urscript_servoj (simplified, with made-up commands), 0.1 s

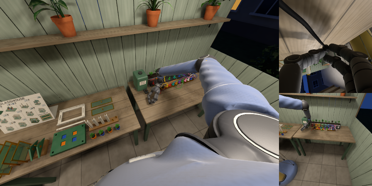R joints 75 49 -114 69 -67 54 -85, 646 -389 899, -44 67 -60, -90 -31 31, 0, tips 0 -12 175, 15 17 178, -15 5 174. Torso joints 921. Base. Camera 131 -40 1734, 61 -26 -75, -40 -92 0
servoj([1.3020, 0.8602, -1.9873, 1.2095, -1.1715, 0.9428, -1.4814])
rq_move(255)
set_thumb([0.000, -0.012, 0.175])
set_index([0.015, 0.017, 0.178])
set_middle([-0.015, 0.005, 0.174])
set_torso([0.921])
set_base([0.000, 0.000, 0.0000])

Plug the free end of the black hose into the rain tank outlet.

servoj([1.3560, 0.9678, -1.9631, 1.3888, -1.0370, 0.7719, -1.4371])
set_thumb([0.000, -0.001, 0.171])
set_index([0.015, 0.001, 0.172])
set_middle([-0.015, 0.003, 0.173])
set_base([0.000, 0.000, 0.0002])
